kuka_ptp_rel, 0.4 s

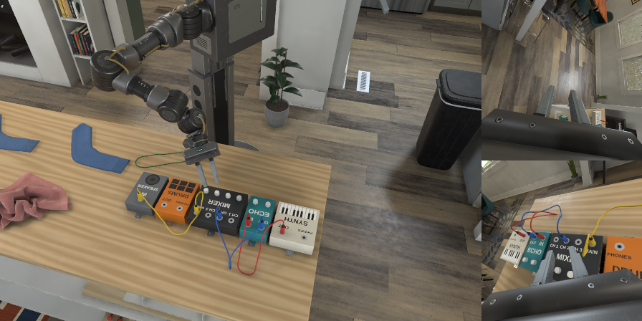R joints 84 84 -106 116 -29 -44 -40, 522 -562 145, 71 -28 -64, -54 -80 -25, 28. L joints 16 117 -12 126 -32 2 -12, 485 468 388, 75 -19 -64, 30 -76 58, 28. Torso joints 785. Base. Camera 1155 -1055 1058, -50 49 -71, 70 71 0

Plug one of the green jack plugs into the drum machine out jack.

R: PTP_REL {A1 1.03, A2 9.28, A3 4.43, A4 1.64, A5 -8.30, A6 23.21, A7 30.93}
L: PTP_REL {A1 0.10, A2 0.02, A3 -0.05, A4 0.05, A5 -0.01, A6 0.00, A7 0.02}
